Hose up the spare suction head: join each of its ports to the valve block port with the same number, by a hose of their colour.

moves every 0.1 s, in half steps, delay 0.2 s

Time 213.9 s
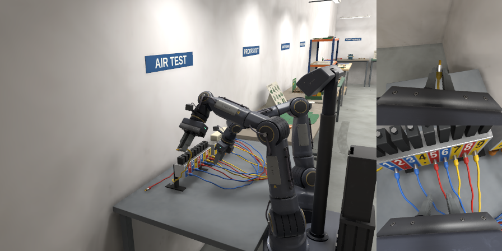C516 R529649605467591526561500579033e625577593 L486599524448573456431495572013e571576497

R476510454500496500500 L517394486490532519500
R476510456500496500500 L517392486489530523500
R476512454500496500500 L519388484489528527500
R476512456500496500500 L519388486491526526500
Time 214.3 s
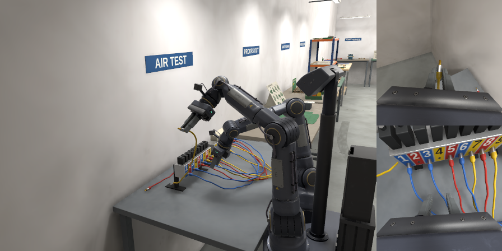C516 R524652595466591525559500581033e618577590 L490577521431564466452495588013e575574487

R476510454500496500500 L519386486492526528500
R476510454498494502500 L519386486492524530500
R476510454 L519386486493522532500
R476510456500496500500 L520386490493522532500
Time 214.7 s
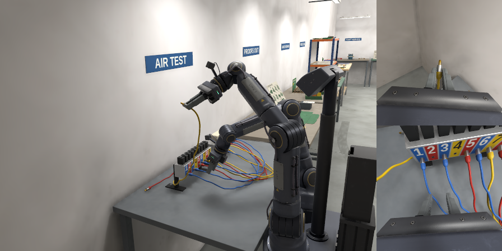C516 R518654586466591524556499583033e612578586 L494553518414546478473494596013e576574479

R476512454500496500500 L522384487495524532500
R477510458500496500500 L522388487495522532500
R479508461500496500500 L522396487494520530500
R482508465500496500500 L521408491495516526500
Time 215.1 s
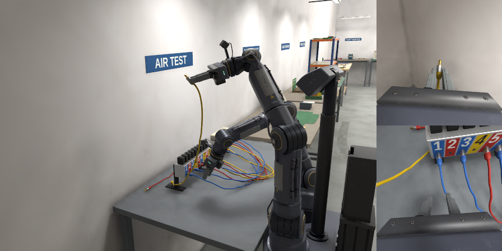C516 R512657576464591523553500585033e605579581 L498528515403524493491495599013e576575476

R485506470 L517424492496514519500
R489504478500498502500 L515438495497510515500
R492504483 L513448495499508513500
R497502488500498500500 L512464497498506509500
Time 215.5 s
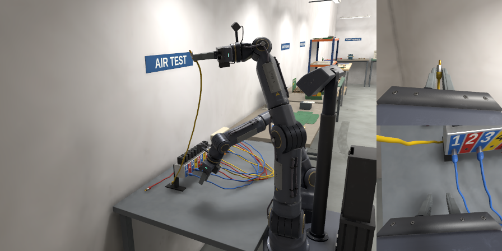C516 R508659568464591522551499586033e600581577 L501509513400506505505498600013e577574479

L508482498
hold
R502498500 L504498501500500502500
hold
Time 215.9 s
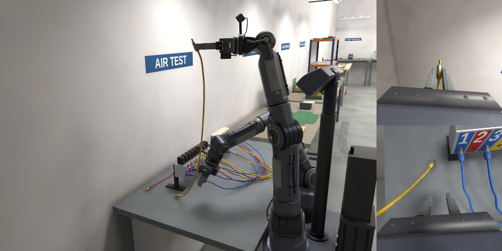C516 R507660566464591522550499586033e598581576 L503501512400500509509500600013e576574485

hold
hold
hold
hold
